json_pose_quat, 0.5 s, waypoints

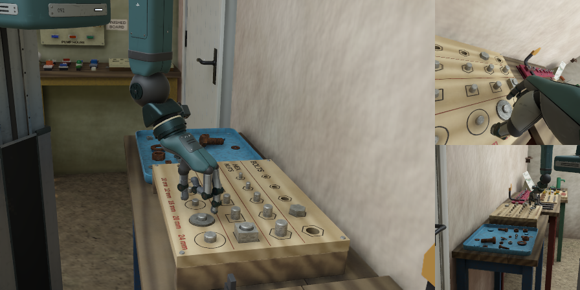R 523 -108 107, 2 5 -100, 94 -33 0, 41, tips 15 8 125, 15 86 126, 7 44 74. Base. Camera 817 -826 486, -32 89 -32, 93 36 5
{"arm": {"position": [0.523, -0.108, 0.107], "rotation": [0.016, -0.815, -0.578, -0.021], "gripper": 0.041, "thumb": [0.015, 0.008, 0.125], "index": [0.015, 0.086, 0.126], "middle": [0.007, 0.044, 0.074]}, "base": [0.000, 0.000, 0.000]}

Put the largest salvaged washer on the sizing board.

{"arm": {"position": [0.416, 0.042, 0.107], "rotation": [0.019, -0.708, -0.706, -0.018], "gripper": 0.042, "thumb": [0.015, 0.008, 0.124]}}
